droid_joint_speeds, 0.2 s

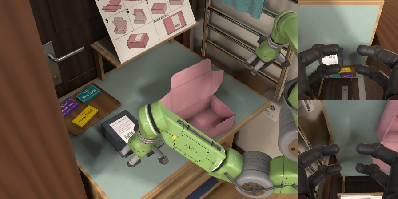R joints -1 -34 85 78 52 -138 -37, 488 -190 206, 34 0 -94, 0 100 0, 24, tips 18 -20 131, 18 20 131, -18 20 130, -18 -20 130. L joints 36 -30 88 68 66 -140 -66, 448 399 206, 34 0 -94, 0 100 0, 24, tips 18 20 131, 18 -20 131, -18 -20 131, -18 20 130. Torso joints 714. Base. Camera -139 783 1140, 57 -42 -71, -62 -78 -4

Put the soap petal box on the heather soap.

[-0.03, 0.05, -0.01, -0.05, -0.03, 0.00, 0.02, 0.81, 0.000, 0.000, 0.000, 0.000, 0.000, 0.000, 0.000, 0.000, 0.000, 0.000, 0.000, 0.000, 0.01, 0.07, -0.04, -0.06, -0.01, 0.02, -0.02, 0.81, 0.000, 0.000, 0.000, 0.000, 0.000, 0.000, 0.000, 0.000, 0.000, 0.000, 0.000, 0.000, 0.000, 0.037, 0.069, -0.16]
